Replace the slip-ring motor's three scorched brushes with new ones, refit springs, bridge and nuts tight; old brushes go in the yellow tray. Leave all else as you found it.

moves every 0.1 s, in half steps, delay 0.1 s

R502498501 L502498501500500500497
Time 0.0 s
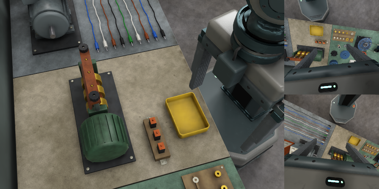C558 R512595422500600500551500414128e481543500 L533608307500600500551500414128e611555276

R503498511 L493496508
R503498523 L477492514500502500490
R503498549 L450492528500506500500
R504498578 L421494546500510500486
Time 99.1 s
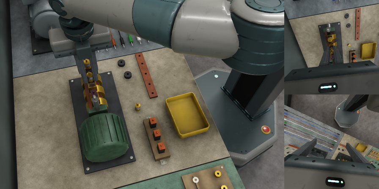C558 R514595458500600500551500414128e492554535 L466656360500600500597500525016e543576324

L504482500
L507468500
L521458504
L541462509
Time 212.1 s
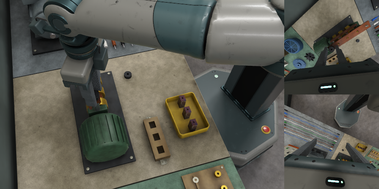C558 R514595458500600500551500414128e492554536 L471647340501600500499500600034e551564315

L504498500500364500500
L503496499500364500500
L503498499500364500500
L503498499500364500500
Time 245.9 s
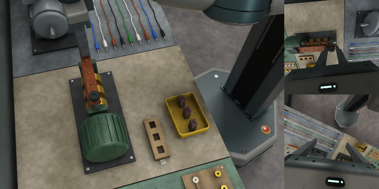C558 R514595458500600500551500414128e492554535 L461647379501600500457500591035e537568341

L504498500500364500500
L504498500500364500500e502484513
L504498498500364500500
L504496498500364500500
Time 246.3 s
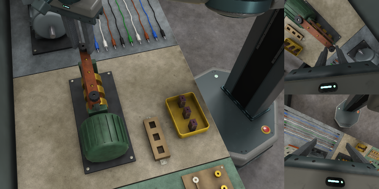C558 R514595458500600500551500414128e492554535 L461647379500600500405500530035e537566342

L503496499500364500500
L503496499500370500500
L503498499500408500500
hold
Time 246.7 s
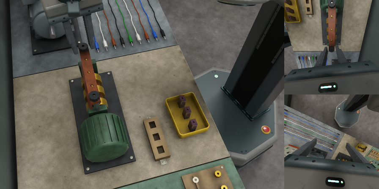C558 R514595459500600500551500414128e492554535 L461647379500600500415500448035e537561344

hold
L504498500500498500465
hold
L503496499499500502500
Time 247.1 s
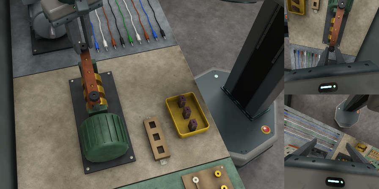C558 R514595458500600500551500414128e492554535 L461647379500600500418501442024e537561344

hold
L503496499500508500500
L503498499500546500500
L503498499500590500500
L503498499500620500500
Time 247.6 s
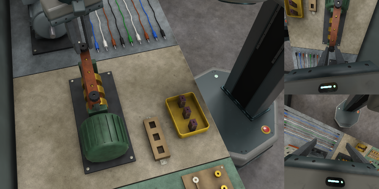C558 R514595458500600500551500414128e492554535 L461647379500600500407500463024e537562344

L503498499502632501500
L504498500500636500500
L504498500500636500500
L505498499500636500500
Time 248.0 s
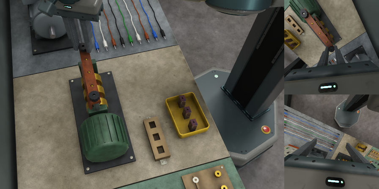C558 R514595458500600500551500414128e492554535 L461647379500600500409500542024e537566342

L505498499500638500500
L505498499500638500500
L505498499500638500500
L505498499500636500500
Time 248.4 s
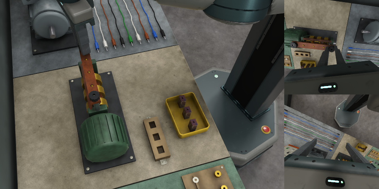C558 R514595459500600500551500414128e492554535 L461647379500600500460500592024e537568341

L505498499500636500500
L505498499500636500500
L505498499500636500500e494514506
L505498499498636499500
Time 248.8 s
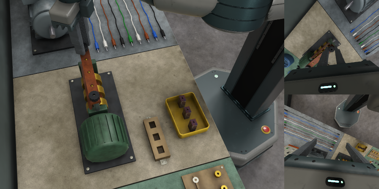C558 R514595459500600500551500414128e492554535 L461647379500600500550500587024e537571340

L505498499498638499500
L504498498498638499500
L504498498500638500500
L504498498500636500500
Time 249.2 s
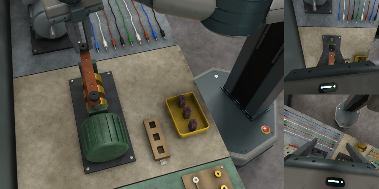C558 R514595459500600500551500414128e492554535 L461647379500600500595500532024e537572340

L504498498500636500500
L504498498500636500500
L504498498499636502500
L504498498499638502500
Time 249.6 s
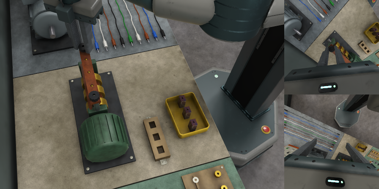C558 R514595459500600500551500414128e492554535 L461647379500600500582500443024e537575339

L504498498500638500500
L504498498500636500500
L504498498500628500500
L504498498500590500500
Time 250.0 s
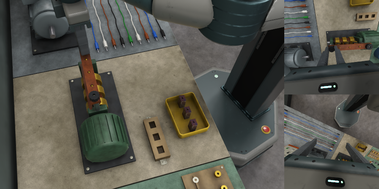C558 R514595459500600500551500414128e492554535 L461647379500600500514500401024e537577339

L504498498500548500500
hold
hold
hold
